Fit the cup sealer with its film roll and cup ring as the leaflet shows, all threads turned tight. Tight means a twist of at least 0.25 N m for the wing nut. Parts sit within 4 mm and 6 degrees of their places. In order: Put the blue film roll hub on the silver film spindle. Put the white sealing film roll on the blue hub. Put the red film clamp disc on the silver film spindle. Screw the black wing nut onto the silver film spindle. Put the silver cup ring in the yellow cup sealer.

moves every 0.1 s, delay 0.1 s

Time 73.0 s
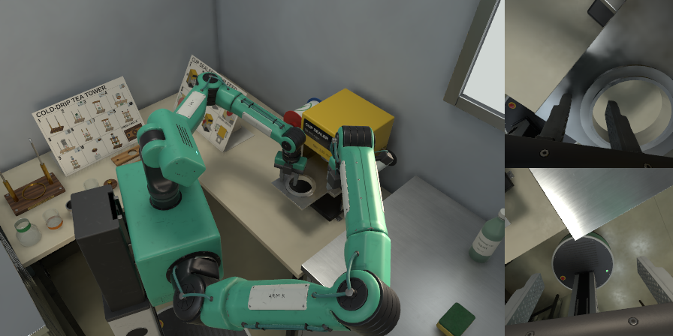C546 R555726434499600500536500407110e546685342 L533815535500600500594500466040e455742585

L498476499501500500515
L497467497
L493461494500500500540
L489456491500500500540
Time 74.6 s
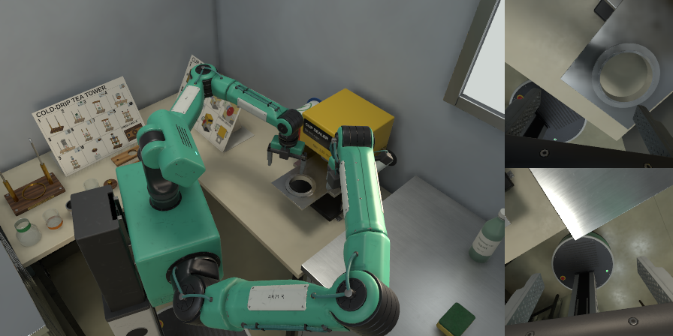C546 R555726434499600500536500407110e546685342 L529793531500600500594500466110e453733585

hold
hold
hold
hold
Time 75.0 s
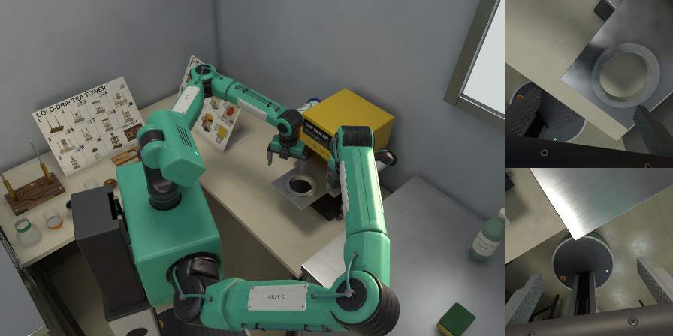C546 R555726434499600500536500407110e546685342 L529793531500600500594500466110e453733585

done
